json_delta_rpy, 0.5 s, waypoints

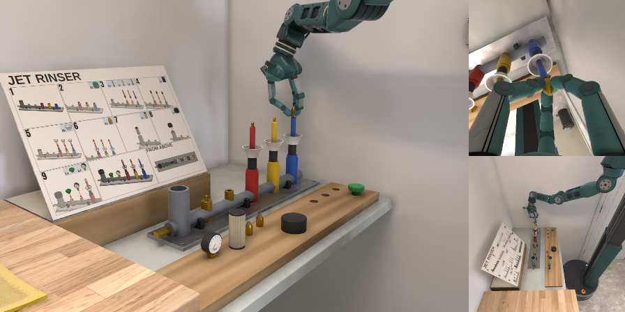R 639 -75 199, -13 -22 -97, -49 -83 26, 10, tips 0 -12 151, 12 7 151, -12 7 151. Base. Camera -338 673 382, 84 -48 -25, -50 -87 0

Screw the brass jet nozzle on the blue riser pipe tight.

{"arm": {"position": {"x": -1.1, "y": -1.0, "z": 0.7}, "rotation": {"roll": 0.0, "pitch": 0.0, "yaw": 11.9}, "grip": 0.09, "thumb": {"thumb_x": 0.0, "thumb_y": -2.4, "thumb_z": -0.5}, "index": {"index_x": 1.9, "index_y": 1.5, "index_z": -0.4}, "middle": {"middle_x": -2.0, "middle_y": 1.6, "middle_z": -0.2}}}
